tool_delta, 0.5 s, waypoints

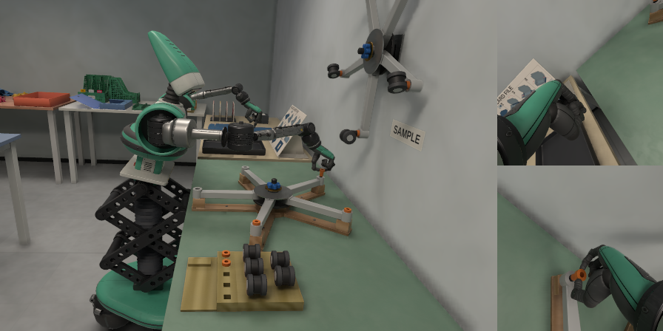R 354 483 1438, 0 100 0, 99 0 17, 11, tips 17 29 107, 18 64 108, 6 45 63, -10 42 56, -22 42 51. L 53 384 1894, 0 100 -1, -100 0 2, 0, tips 21 -44 80, 18 -48 125, 6 -44 74, -10 -40 66, -22 -39 60. Base. Camera 590, 2 31 95, 100 -6 0

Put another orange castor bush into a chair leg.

R502499504500495500489t501508496i502490495m500500500r500499501l500500500 L500500500t499499500i500500500m501500500r500500500l500501500 B500500500
